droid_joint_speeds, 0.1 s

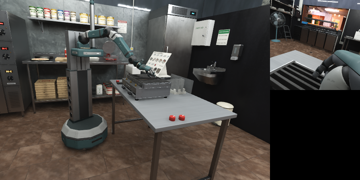R joints -15 73 64 -17 38, 825 241 960, 34 47 -81, 93 -25 25, 27, tips 14 18 124, 15 77 125, 6 43 74. Torso joints 774. Base. Camera 1593 -779 1205, -66 69 -29, 71 70 6

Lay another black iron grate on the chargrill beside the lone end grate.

[-0.21, -0.22, 0.16, 0.17, 0.01, 0.70, 0.002, -0.045, 0.001, 0.000, 0.012, 0.000, 0.000, 0.000, 0.000, -0.001, 0.000, 0.000, 0.00]
